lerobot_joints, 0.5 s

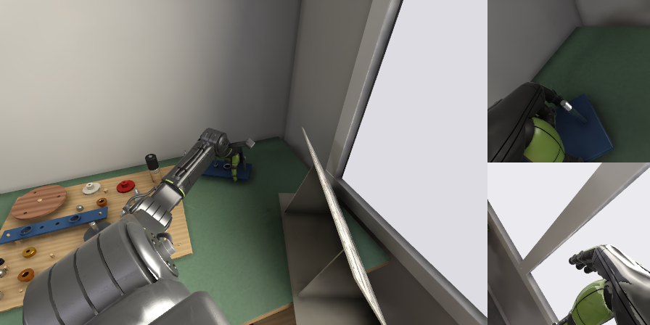R joints 101 57 -57 121 -93 101 -128, 405 -207 384, 0 -1 -100, 98 18 0, 96, tips 15 -12 123, 21 106 124, 4 106 125, -13 107 122, -28 104 102. L joints 13 48 15 72 38 -63 20, 482 622 23, 11 -13 -99, -77 -64 0, 57, tips 13 1 124, 14 -96 125, 6 -45 63, -10 -43 56, -22 -42 51. Torso joints 463. Base. Head 52 38. Camera 77 73 594, 48 62 -62, 79 -62 0
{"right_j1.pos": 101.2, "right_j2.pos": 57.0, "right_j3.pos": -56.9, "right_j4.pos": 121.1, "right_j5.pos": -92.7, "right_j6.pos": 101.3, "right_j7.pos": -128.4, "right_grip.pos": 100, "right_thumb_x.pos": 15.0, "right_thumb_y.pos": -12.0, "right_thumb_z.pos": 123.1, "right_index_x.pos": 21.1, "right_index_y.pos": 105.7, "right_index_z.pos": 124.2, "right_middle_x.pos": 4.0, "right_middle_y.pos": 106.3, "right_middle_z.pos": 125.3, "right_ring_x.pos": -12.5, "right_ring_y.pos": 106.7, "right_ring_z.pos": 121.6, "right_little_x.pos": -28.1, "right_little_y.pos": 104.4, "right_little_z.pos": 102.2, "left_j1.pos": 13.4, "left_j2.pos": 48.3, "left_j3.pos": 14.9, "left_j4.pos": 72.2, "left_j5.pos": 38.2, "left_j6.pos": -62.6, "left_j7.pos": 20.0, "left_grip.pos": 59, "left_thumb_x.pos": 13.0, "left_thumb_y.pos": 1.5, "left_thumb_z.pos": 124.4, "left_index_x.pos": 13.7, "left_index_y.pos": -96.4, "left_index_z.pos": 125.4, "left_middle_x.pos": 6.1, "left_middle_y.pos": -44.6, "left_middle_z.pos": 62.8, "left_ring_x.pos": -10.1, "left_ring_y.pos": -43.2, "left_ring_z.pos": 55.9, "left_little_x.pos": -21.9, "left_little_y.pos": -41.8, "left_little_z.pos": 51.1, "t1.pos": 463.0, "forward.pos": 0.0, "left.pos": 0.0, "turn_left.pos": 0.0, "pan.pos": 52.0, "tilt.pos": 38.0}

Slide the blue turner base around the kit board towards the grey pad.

{"right_j1.pos": 101.1, "right_j2.pos": 57.3, "right_j3.pos": -56.9, "right_j4.pos": 121.1, "right_j5.pos": -92.7, "right_j6.pos": 101.1, "right_j7.pos": -128.6, "right_grip.pos": 100, "right_thumb_x.pos": 14.9, "right_thumb_y.pos": -12.0, "right_thumb_z.pos": 123.1, "right_index_x.pos": 21.1, "right_index_y.pos": 105.6, "right_index_z.pos": 124.3, "right_middle_x.pos": 3.9, "right_middle_y.pos": 106.3, "right_middle_z.pos": 125.3, "right_ring_x.pos": -12.6, "right_ring_y.pos": 106.7, "right_ring_z.pos": 121.6, "right_little_x.pos": -28.2, "right_little_y.pos": 104.3, "right_little_z.pos": 102.2, "left_j1.pos": 4.7, "left_j2.pos": 49.1, "left_j3.pos": 19.3, "left_j4.pos": 80.8, "left_j5.pos": 46.1, "left_j6.pos": -64.0, "left_j7.pos": 13.5, "left_grip.pos": 43, "left_thumb_x.pos": 19.6, "left_thumb_y.pos": -46.5, "left_thumb_z.pos": 118.4, "left_index_x.pos": 18.8, "left_index_y.pos": -46.8, "left_index_z.pos": 120.0, "left_middle_x.pos": 6.1, "left_middle_y.pos": -44.6, "left_middle_z.pos": 62.8, "left_ring_x.pos": -10.2, "left_ring_y.pos": -43.4, "left_ring_z.pos": 55.7, "left_little_x.pos": -21.5, "left_little_y.pos": -41.7, "left_little_z.pos": 51.1, "t1.pos": 463.2, "forward.pos": 0.0, "left.pos": -0.1, "turn_left.pos": 0.0, "pan.pos": 52.0, "tilt.pos": 38.0}
